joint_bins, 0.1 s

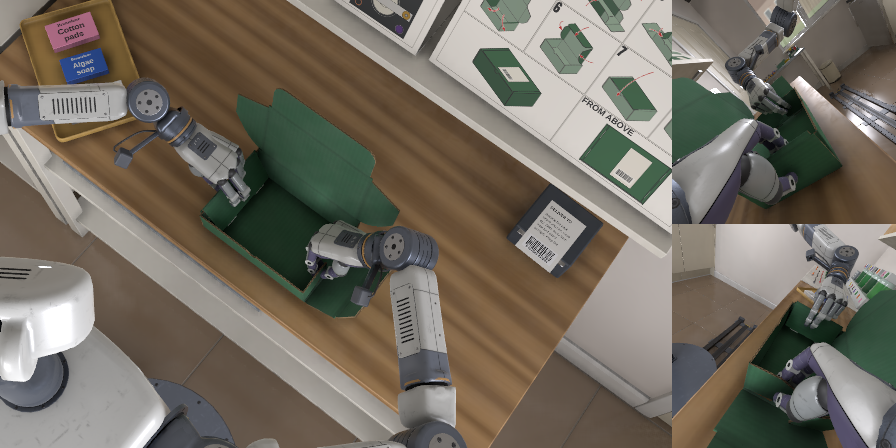R joints 51 40 -65 87 102 -71 -55, 471 -117 903, -22 6 -97, -3 100 7, 0, tips 13 37 124, 23 50 124, 4 50 124, -10 43 56, -22 42 51. L joints 46 48 -68 94 116 -46 -74, 483 98 909, 4 -36 -93, -2 93 -36, 21, tips 15 -30 123, 24 -66 125, 7 -66 124, -10 -43 58, -22 -40 55. Torso joints 777. Base. Camera 64 -320 2385, 31 15 -94, 60 -80 7

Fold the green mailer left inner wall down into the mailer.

128 128 128 128 128 128 128 0 128 128 128 128 128 128 128 128 128 128 128 128 128 128 128 134 128 122 131 116 128 143 10 128 127 127 128 128 128 128 128 128 128 128 128 128 128 128 128 128 128 128
